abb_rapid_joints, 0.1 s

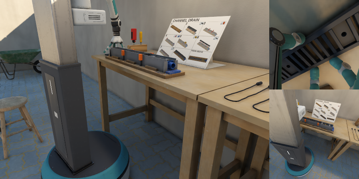R joints -31 57 91 0 32 130, 543 293 869, 0 0 -100, -16 -99 0, 58, tips 0 -37 146, 110 -36 131, 21 31 146, -21 31 146, -110 -36 131. Torso joints 823. Base. Camera -463 -1005 1100, 64 69 -34, 73 -69 -1
MoveAbsJ [-31.1,57.4,91.1,0.1,31.6,130.2], vmax, fine, tool0;
g_MoveTo 58.5;
Set_thumb [0.0,-37.2,146.4];
Set_index [110.2,-35.6,130.8];
Set_middle [20.8,31.0,146.0];
Set_ring [-21.0,30.7,146.3];
Set_little [-110.4,-36.2,131.4];
Set_torso [822.6];
Set_base [0.0,0.0,0.0];

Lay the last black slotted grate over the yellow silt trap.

MoveAbsJ [-31.1,56.3,91.6,0.1,32.1,130.2], vmax, fine, tool0;
g_MoveTo 43.5;
Set_thumb [0.0,-13.9,135.8];
Set_index [110.4,-36.0,130.2];
Set_middle [11.9,13.1,138.9];
Set_ring [-11.9,12.0,138.9];
Set_little [-111.0,-35.7,131.3];
Set_base [0.2,0.0,0.0];
